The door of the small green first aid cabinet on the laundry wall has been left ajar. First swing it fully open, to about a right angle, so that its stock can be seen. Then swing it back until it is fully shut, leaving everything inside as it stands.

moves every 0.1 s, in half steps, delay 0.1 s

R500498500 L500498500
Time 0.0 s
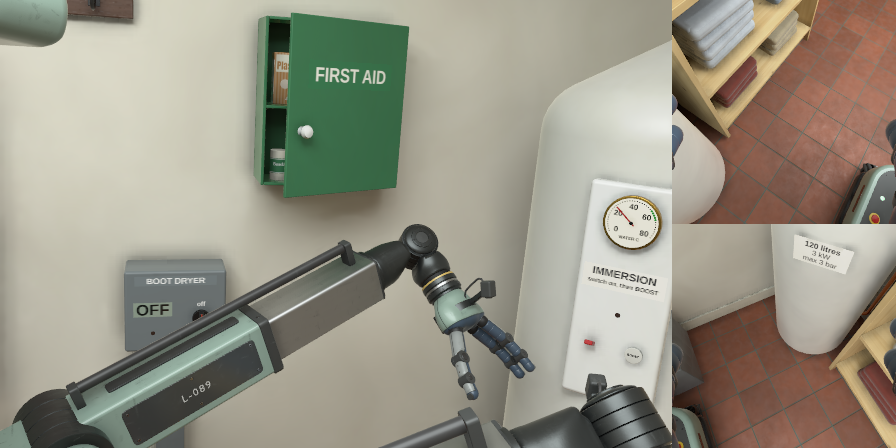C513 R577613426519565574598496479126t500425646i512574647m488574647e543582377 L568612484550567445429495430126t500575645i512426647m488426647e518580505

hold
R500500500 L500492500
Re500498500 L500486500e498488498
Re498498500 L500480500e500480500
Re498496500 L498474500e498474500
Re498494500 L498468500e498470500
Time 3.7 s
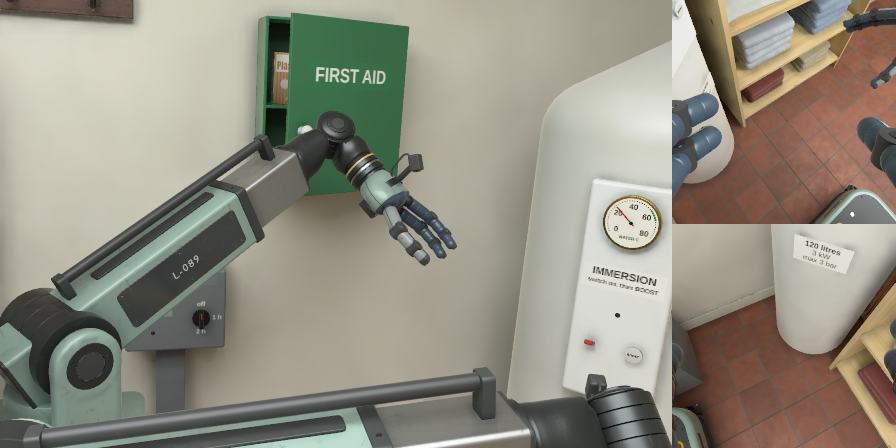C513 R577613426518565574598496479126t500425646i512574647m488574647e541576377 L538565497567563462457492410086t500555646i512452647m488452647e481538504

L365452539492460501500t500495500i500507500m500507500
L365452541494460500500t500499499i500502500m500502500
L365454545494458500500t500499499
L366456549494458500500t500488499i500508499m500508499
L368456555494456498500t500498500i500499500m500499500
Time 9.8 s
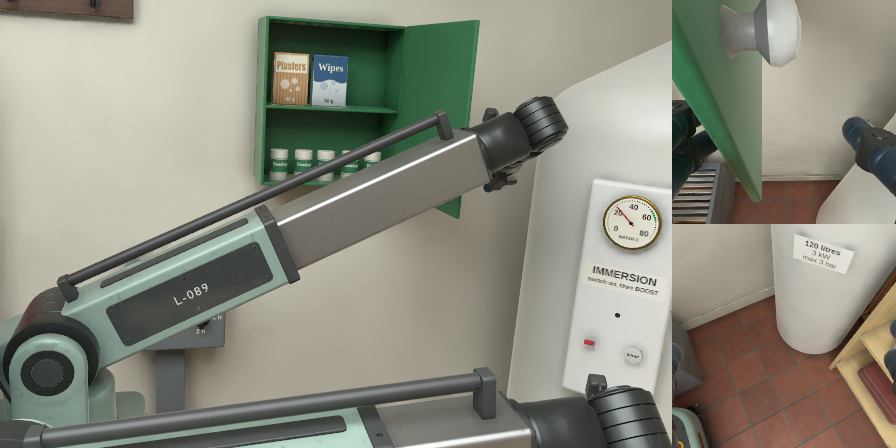C513 R577613426518565574598496479126t500425646i512574647m488574647e541576377 L557545530481550585598505519075t500546645i512455647m488454647e547525473

L401498483498508498500
L383498480496514496500
L373498483494520496500
L368498489490522495500
L368498501490524497500
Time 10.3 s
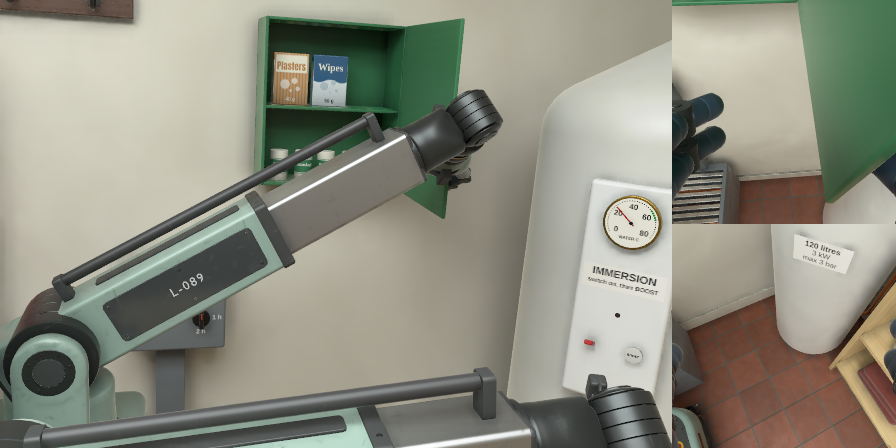C513 R577613426518565574598496479126t500425646i512574647m488574647e541576377 L536545526489552585599503511076t500547645i512455647m488454647e521526469

L369498513490524499500
L372498525490524499500
L373498535490524499500
L378498546492522499500
L382498554496518500500
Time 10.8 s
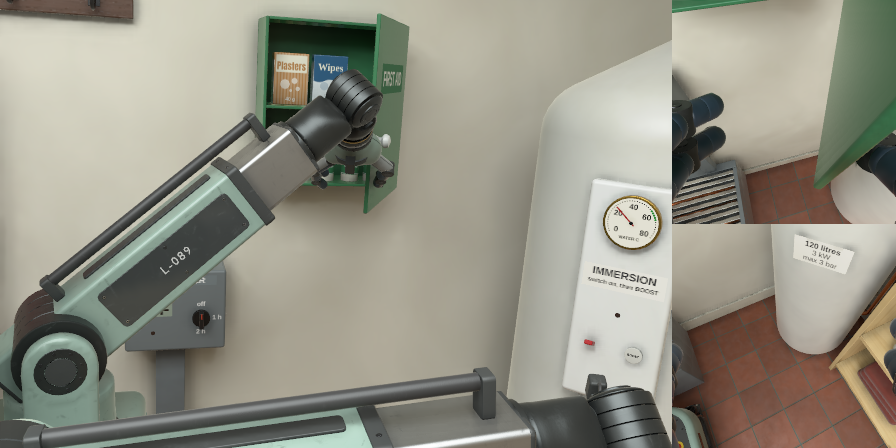C513 R577613426518565574598496479126t500425646i512574647m488574647e541576377 L507546529507558581600501491075t500547645i512455647m488454647e485526472

L387498564498514500500
L393498573500512500500
L400498581502508500500
L408498588506506500500
L417498592508504501500
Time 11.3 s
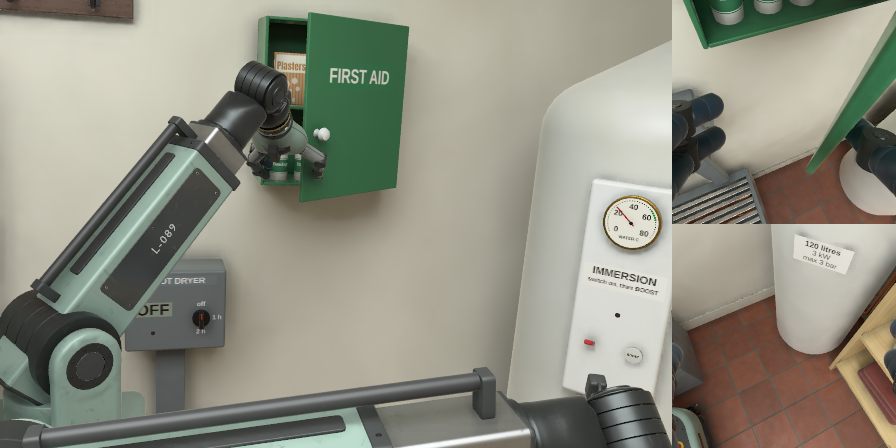C513 R577613426518565574598496479126t500425646i512574647m488574647e541576377 L481546544517560578598501479075t500547645i512455647m488454647e459527484

L429498591508502501500
L444498584508500501500
L459498573508500501500
L472498560
L479498549506500502500
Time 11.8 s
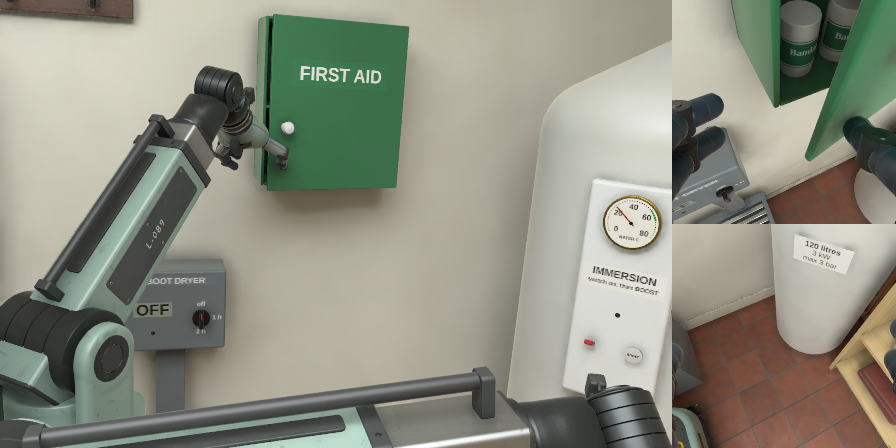C513 R577613426518565574598495479126t500425646i512574647m488574647e541576377 L466545564518556581597502477075t500547645i512455647m488454647e447528498

L485498539
L488498531504500502500
L492500524504500500500
L495498518
hold
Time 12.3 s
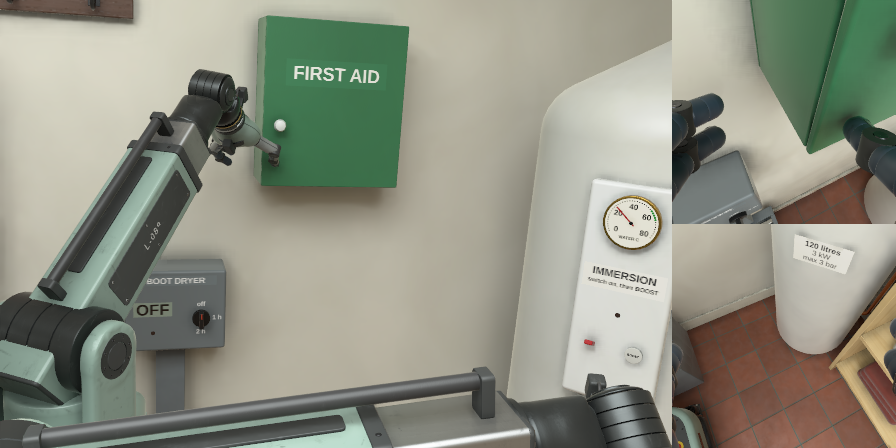C513 R577613426518565574598495479126t500425646i512574647m488574647e541576377 L462546573518553583597504477075t500547645i512455647m488454647e444529505

hold
hold
L500500494500498502500t500505500i500493500m500494500
L499500482498494504500t500520500i500482500m500482500
L499502460496488506500t500534497i500474500m500474500
